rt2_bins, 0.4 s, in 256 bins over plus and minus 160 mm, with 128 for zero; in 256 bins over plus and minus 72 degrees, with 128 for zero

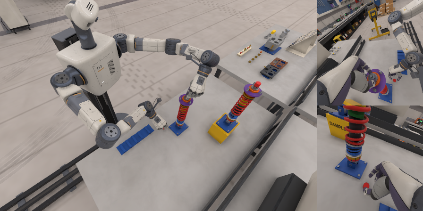R 517 34 56, 12 32 -94, 94 -34 1, 21, tips 15 22 124, 15 72 125, 6 43 74, -10 40 66, -21 39 60. L 612 101 369, -25 -7 -96, -26 97 0, 8, tips 15 -31 124, 15 -63 125, 6 -44 64, -10 -41 57, -22 -41 52. Base. Camera 721 -455 987, -28 54 -80, 87 49 3

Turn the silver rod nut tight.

0 128 128 128 128 128 128 198 128 128 128 128 128 128 128 128 128 128 128 128 128 128 128 128 128 128 128 128 121 218 127 140 131 127 116 130 128 129 129 128 128 129 128 128 129 128 128 128
